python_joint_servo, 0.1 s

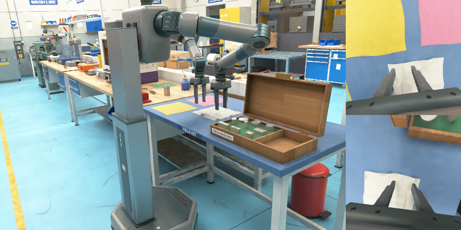R joints 79 39 -123 123 58 -63 4, 421 -196 71, 0 0 -100, -100 -1 0, 53. L joints 82 11 -124 113 -114 61 20, 420 14 71, 0 0 -100, 100 0 0, 53. Torso joints 918. Base. Camera -724 -1501 566, 50 82 -30, 85 -53 -5
right.servo_j([1.380, 0.684, -2.147, 2.147, 1.010, -1.103, 0.069])
right.gripper.move(0.053)
left.servo_j([1.428, 0.195, -2.169, 1.971, -1.989, 1.071, 0.356])
left.gripper.move(0.053)
torso.move(0.918)
base.move(0.000, 0.000, 0.000)

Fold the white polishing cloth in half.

right.servo_j([1.428, 0.671, -2.133, 2.096, 1.097, -1.086, 0.000])
left.servo_j([1.465, 0.205, -2.151, 1.924, -1.915, 1.057, 0.270])
